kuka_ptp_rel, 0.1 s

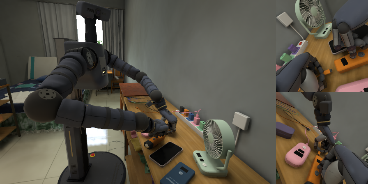R joints 11 72 -38 107 111 -25 -50, 460 -272 39, 17 29 -94, 66 67 33, 0, tips 21 44 80, 18 44 123, 6 43 75, -10 40 66, -21 34 61. L joints 63 -3 -91 70 39 -50 53, 524 -196 8, -4 -10 -99, -82 57 -3, 0, tips 18 -37 106, 19 -51 107, 7 -43 70, -9 -41 62, -21 -40 56. Torso joints 679. Base. Camera 377 -883 442, -4 96 -28, 100 5 3

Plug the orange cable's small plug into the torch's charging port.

L: PTP_REL {A1 -0.06, A2 -0.22, A3 0.00, A4 -0.31, A5 -0.01, A6 0.08, A7 -0.06}
